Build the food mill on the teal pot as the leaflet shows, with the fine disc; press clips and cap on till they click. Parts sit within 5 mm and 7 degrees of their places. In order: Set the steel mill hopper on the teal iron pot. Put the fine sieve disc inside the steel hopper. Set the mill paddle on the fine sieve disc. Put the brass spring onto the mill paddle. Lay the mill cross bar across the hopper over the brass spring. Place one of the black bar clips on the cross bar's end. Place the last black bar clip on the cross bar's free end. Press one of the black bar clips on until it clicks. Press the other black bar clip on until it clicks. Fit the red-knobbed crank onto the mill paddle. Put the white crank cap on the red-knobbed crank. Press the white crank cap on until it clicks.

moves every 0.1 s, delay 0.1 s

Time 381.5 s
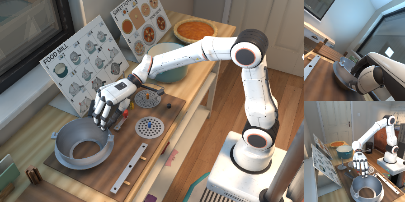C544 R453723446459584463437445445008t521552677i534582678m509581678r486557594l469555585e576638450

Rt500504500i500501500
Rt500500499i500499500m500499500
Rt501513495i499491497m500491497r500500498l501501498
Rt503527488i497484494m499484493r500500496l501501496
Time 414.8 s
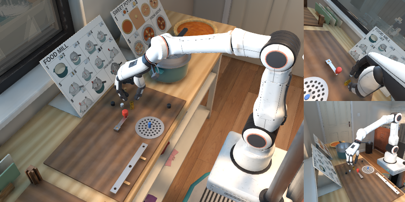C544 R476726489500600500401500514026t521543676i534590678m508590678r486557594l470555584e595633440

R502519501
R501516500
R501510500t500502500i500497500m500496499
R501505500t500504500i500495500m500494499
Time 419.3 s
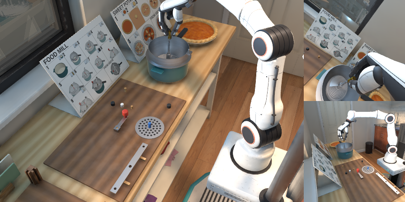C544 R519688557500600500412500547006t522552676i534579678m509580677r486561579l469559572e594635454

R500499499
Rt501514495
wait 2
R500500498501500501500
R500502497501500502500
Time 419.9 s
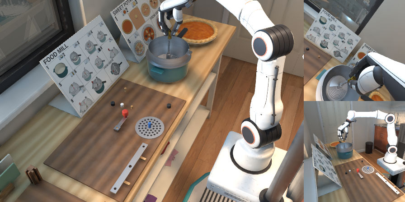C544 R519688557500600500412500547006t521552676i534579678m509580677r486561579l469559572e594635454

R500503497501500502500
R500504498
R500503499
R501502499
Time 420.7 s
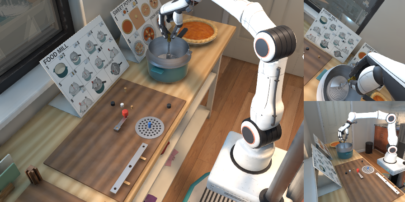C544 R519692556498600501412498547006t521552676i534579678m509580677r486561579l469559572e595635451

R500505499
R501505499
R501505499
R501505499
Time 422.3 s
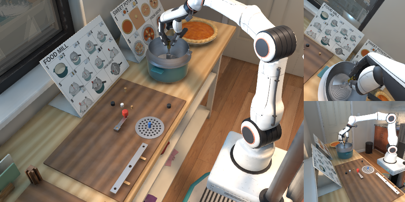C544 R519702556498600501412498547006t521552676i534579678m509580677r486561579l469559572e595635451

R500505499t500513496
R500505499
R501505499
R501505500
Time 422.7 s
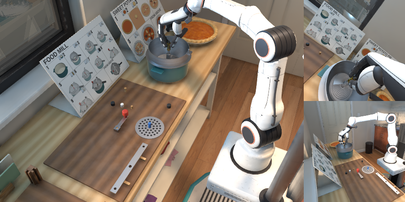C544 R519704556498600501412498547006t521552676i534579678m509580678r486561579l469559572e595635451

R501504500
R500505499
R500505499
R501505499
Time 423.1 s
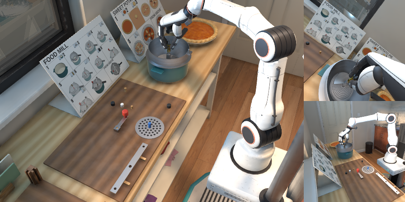C544 R519707556498600501412498547006t521552676i534579678m509580678r486561579l469559572e595635452

R501504499
R500504499
R500503500
R501502500
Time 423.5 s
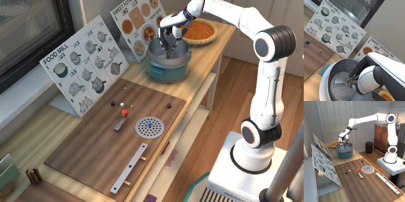C544 R519709556498600501412498547006t521552676i534579678m509580678r486561579l469559572e595635452

R501501499
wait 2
R500500500
hold
Rt501507498i499496498m500497498
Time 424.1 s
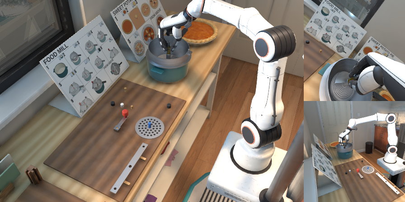C544 R519709556498600501412498547006t521552676i534579678m509580677r486561579l469559572e595635452

Rt501500500i500500501m500499500
Rt500499500i500501500m500501500
Rt500499500i500501500m500502500
Rt500498500i500502499m500502500
Ri500502500m500502500
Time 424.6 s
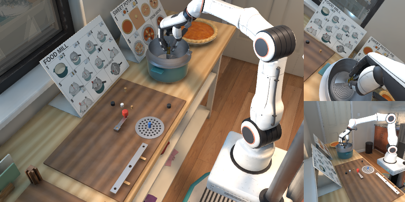C544 R519709556498600501412498547010t521550676i534581678m509582678r486561579l469559572e595635452

hold
Ri500503500r500499502l500499502
R501494499t500498500i500505500m500503500r500498506l501498505
R501485499r500498505l500498504
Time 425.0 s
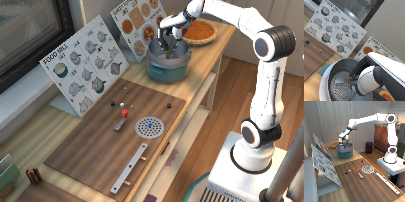C544 R519709556498600501412498547014t521549676i534584678m509584678r486560581l469558573e595635452

R501475499t500498500m500503500r500498509l501498507
R500470500
R499469497t500495500i499504499m500505500r500499507l501500504
R496471491500500500500t500492500i499507499m500507500r500500503l501500502
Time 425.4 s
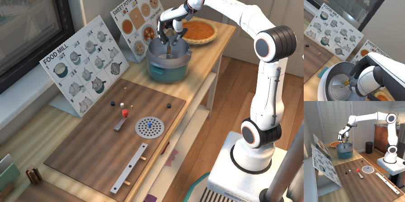C544 R519699556498600501412498547020t521546676i534587678m509587678r486558591l469556581e595634451

R491476479i500506500r500500502l500500503
R484484465
R479492454l500500502
R478497448
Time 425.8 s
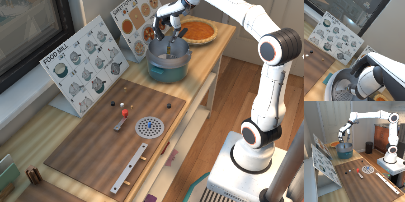C544 R514690545498600501412498548034t521539676i534594678m509594678r486557593l469556584e597634446

R480501447
R481503448
R481505448
R481507448
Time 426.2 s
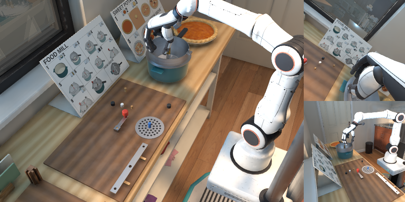C544 R505691523498600502412498548034t521539676i534594678m509594678r486557593l469556585e604633434

R482508449
R483509449
R484509448
R485510448
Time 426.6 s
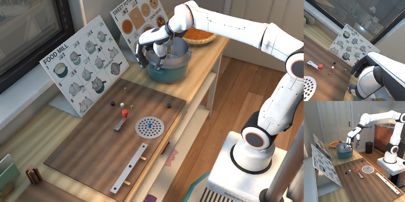C544 R497695500499600502412498548034t521539676i534594678m509594678r486557593l469556585e612634429

R485511448
R486512449498499500500
R486513448
R487513448
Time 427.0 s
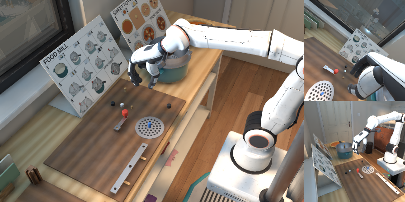C544 R490701477499600502412499547034t521539676i534594678m509594678r486557593l469556585e619635430

R488513448
R488515448
R489516449
R489517448
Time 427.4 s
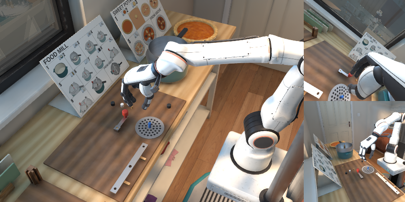C544 R484707455499600502412499547034t521539676i534594678m509594678r486557593l469556585e619635435

R490518449498499500500
R491519450
R492521450
R493522449
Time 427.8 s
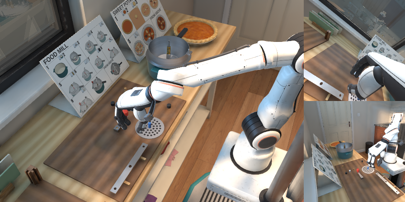C544 R480715432500600501412499547034t521539676i534594678m509594678r486557593l469556585e613634439

R494524453
R495527457
R497526469
R499521482
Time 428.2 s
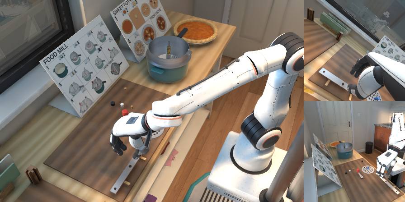C544 R477726412500600502412499547034t521539676i534594678m509594678r486557593l469556585e602633437

R500514493
R500506499
R501501501
hold
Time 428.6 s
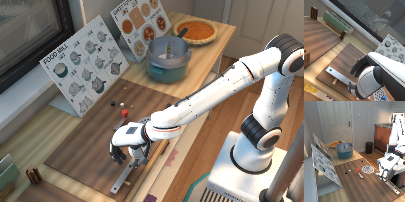C544 R477731409500600501412499547034t521539676i534594678m509594678r486557593l469556585e598633435

hold
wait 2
R501499502
hold
R501499502
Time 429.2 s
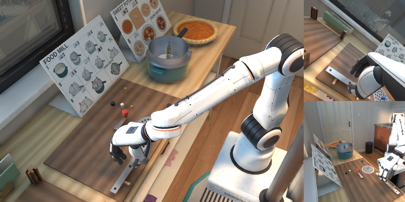C544 R477731409500600500412499547034t521539676i534594678m509594678r486557593l469556585e599633436

hold
hold
R502509503500499499500
R503518505
R503520504
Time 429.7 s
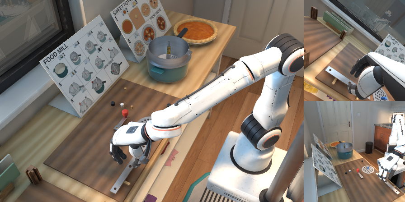C544 R477733410500600500411500546034t521539676i534594678m509594678r486557593l469556585e598633436

R501515501t501503500i500497500m500498500
R501510500t501505500i500495500m500496500
R501505501i500495500m500496500
R501501501t500504500i500495500m500496500
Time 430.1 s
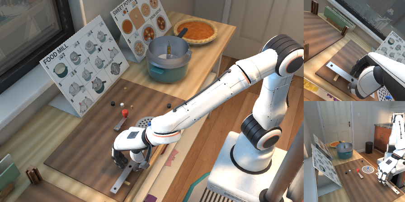C544 R478740410501600500411500546029t521541676i534591678m509592678r486557593l469556585e596633435

Rt500503500i500495500m500496500
Rt500504500i500495500m500496500
Rt500499500i499500500m500495500
Rt500504499i499497499m500499499
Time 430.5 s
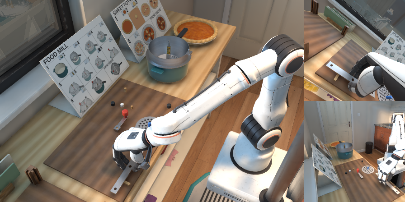C544 R478740411500600500411500546022t522544677i534586679m509587678r486557593l469556585e596633435

Rt501513497i499493498m500496498r500500497l501500497
Rt502522493i499489496m500493496r500500496l501501496
Rt502523493i498489496m500491496r500500496
Ri498488496m499490496r500500496l501501496
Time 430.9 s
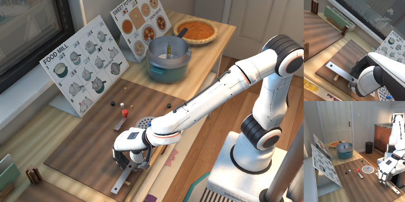C544 R478740411500600500411500546019t521546676i534585678m509586678r486557591l470556582e596633435

Rr500500496
R501497501r500501496l500501497
R501489502m500490496r500501496l500501497
R502479506500501500500
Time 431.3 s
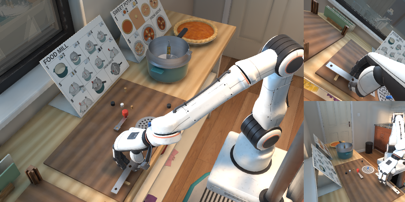C544 R478740411501600500411500546019t521546676i534585678m508586677r486558586l470557578e596633435

R506471519500503500500r499501496l500501497
R509467532500504500500
R512468542500507500500t503522493r499501497l500501497
R513471546501509500500
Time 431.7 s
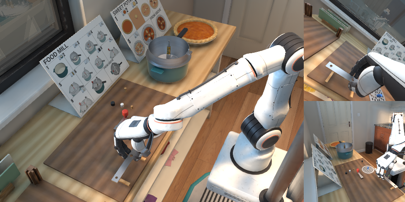C544 R480729418500600500413500549019t521546676i534585678m509586677r486559581l469559574e604633438

R513475547501512500500r500502499
R513477548501514499500
R514478550501516499500
R514479550501518500500
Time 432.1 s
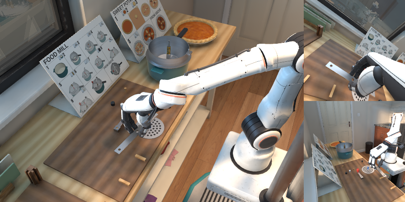C544 R485718438500600500422500563019t521546676i534585678m509586677r486560580l469559572e614634439

R514480550501519500500
R514480551502519499500
R514482550502519499500
R513483550502519499500
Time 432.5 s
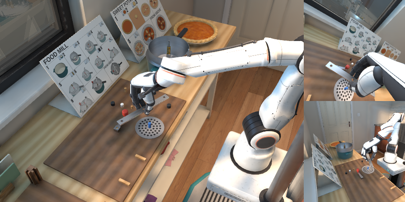C544 R491709459500600499442500582019t521546676i534585678m509586677r486560580l469559572e617635437

R514483551501519499500
R514483552501519499500
R514485551502519499500
R514486551502519499500
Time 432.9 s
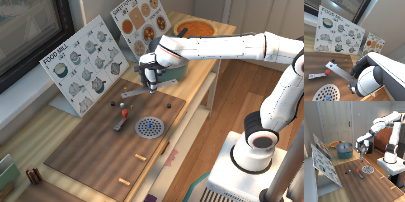C544 R498702480500600499467501594019t521546676i534585678m509586677r486560580l469559572e615634435

R514486551502519500500
R514486553502519500500
R514487552502519499500
R514488552501519499500
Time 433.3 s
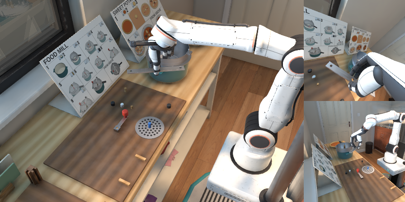C544 R504696502499600499495501600019t521546676i534585678m509586677r486560580l469559572e607633435

R515489552501519499500
R515490553502519499500
R514492553502517499500
R515493553501515499500
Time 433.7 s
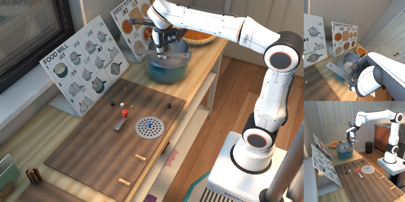C544 R510691524500600499523501597019t521546676i534585678m509586677r486560580l469559572e596633440

R515495552501513500500
R515498551502511500500t504522493r500501499
R514504548502508499500
R512510540501506499500
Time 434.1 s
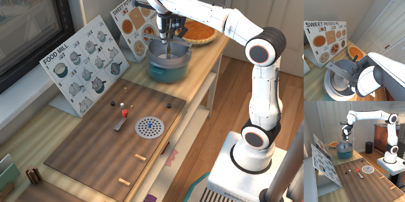C544 R516688546500600499542501591019t522546676i534585678m509586677r486561580l469559572e586635450

R507514525
R503515511502501500500
R501510503
hold
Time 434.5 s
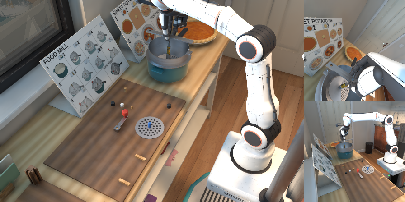C544 R519694558501600499547500588019t522546676i534585678m509586677r486561579l469559572e582637456

R501499499
hold
hold
hold
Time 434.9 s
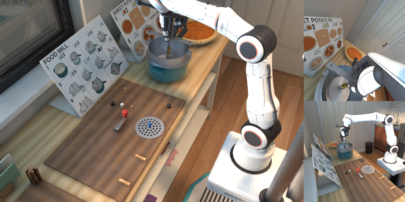C544 R519695559501600501547499588019t522546676i534585678m509586677r486561579l469559572e582637455

R501499499
R501499498
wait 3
R500500499
R500501497
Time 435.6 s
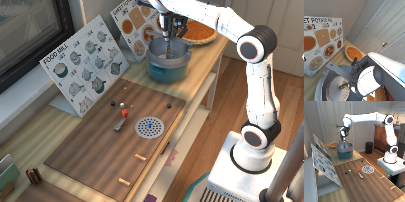C544 R519695558501600501547499588019t522546676i534585678m509586677r486561579l469559572e582637455

R500503496501501500500
R500503496
R500502497
R501502498
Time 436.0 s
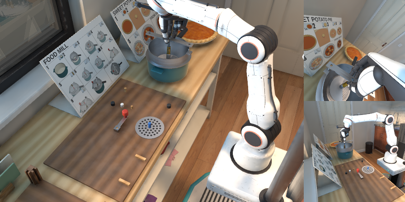C544 R519697557501600502548498588019t522546676i534585678m509586677r486561579l469559572e583637454

R501502499
R501502499
R501503499
R500503500
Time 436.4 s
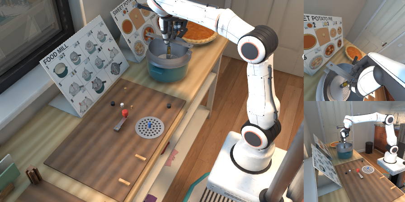C544 R519698557501600501548498588019t522546676i534585678m509586677r486561579l469559572e583637454

R500503500
R501503500
R501503499
R501503499
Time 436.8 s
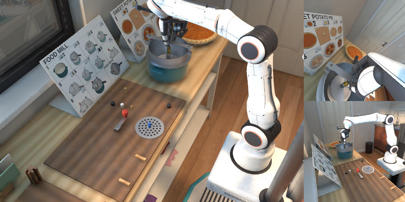C544 R519700557501600501548498588019t522546676i534585678m509586677r486561579l469559572e583637454

R500503499
R501502500
R501502500
R501502499
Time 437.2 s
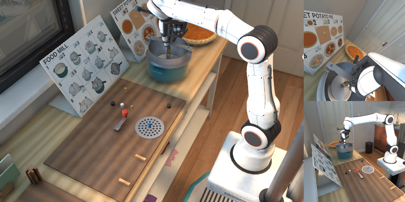C544 R519701557501600501548498588019t522546676i534585678m509586677r486561579l469559572e583637454

R501503499
R501503499
R501504500
R501504500
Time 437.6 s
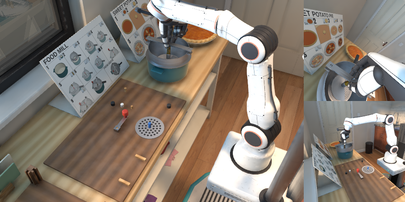C544 R519703557501600501548498588019t522546676i534585678m509586677r486561579l469559572e583637454

R501504499
R501503499
R500502499
R500502500
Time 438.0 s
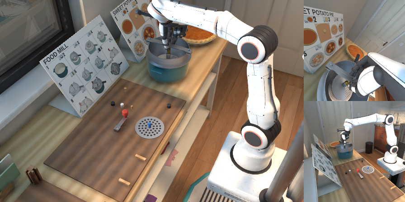C544 R519705557501600501548498588019t522546676i534585678m509586677r486561579l469559572e583637454

R501502500
R501502500
hold
R501500499
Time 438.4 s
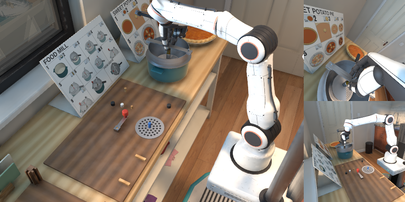C544 R519706557501600501548498588018t522546676i534585678m509586677r486561579l469559572e583637454

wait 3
Rt501511497i499494498m500495498
Rt500501500i500499500m500499500
Rt500499500i500501500m500501500
Rt500499500i500502500m500502500
Rt500499500i500502500m500502500
Rt500498500i500502500m500502500
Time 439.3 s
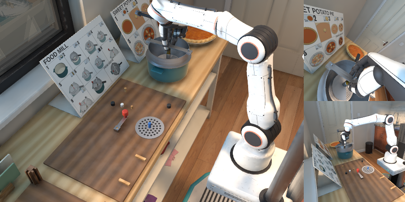C544 R519706557501600501548498588023t522543677i534587678m509588678r486561579l469559572e583637454

hold
Rt500499500i500502500m500501500r500499502l500499502
R501494500t500497500i500505500m500505500
R501486499r500497508l501497507
R501477499t500502500i499499500m500499500r500498506l501498504
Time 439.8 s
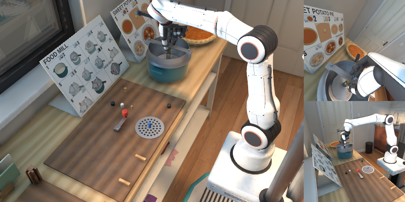C544 R519705557501600501548498588031t522540677i534592678m509592678r486560582l469558574e583637454

R501472499l501498507
R500471495r500498505l501499506
R500472486t499501500
R500478472500499500500r500499504
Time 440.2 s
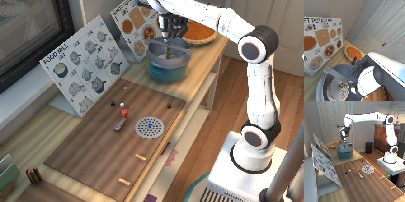C544 R519693555501600502548498588026t522543677i533590678m509590678r486557590l470555583e583637454

R500489459500498499500r500500502l500500501
R500500451500498499500r500501502
R500509448499497500500
R500514449498497500500
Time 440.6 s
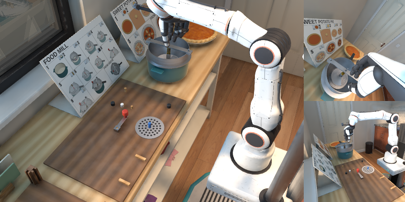C544 R518690537501600503545497589026t521543677i533590678m509590678r486557593l470555584e590634446

R499518451498496500500
R499522454498496500500m500501500
R500525455498496500500
R500529455498496500500
